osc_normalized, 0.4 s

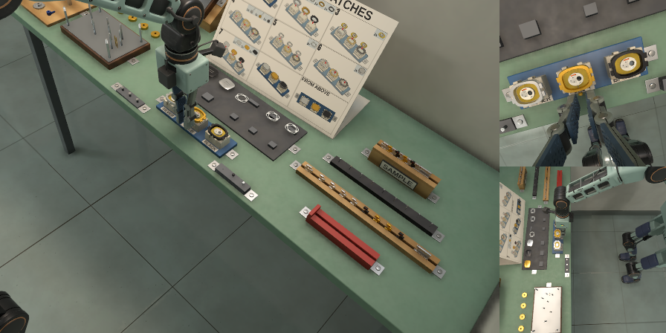R 662 33 874, 4 0 -100, -2 -100 0, 13. Base. Camera 177 -503 1616, 51 36 -78, 67 -73 11

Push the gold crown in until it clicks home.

[-0.038, 0.001, -0.005, 0.002, 0.056, 0.037, 0.81, 0.000, 0.000, 0.000]
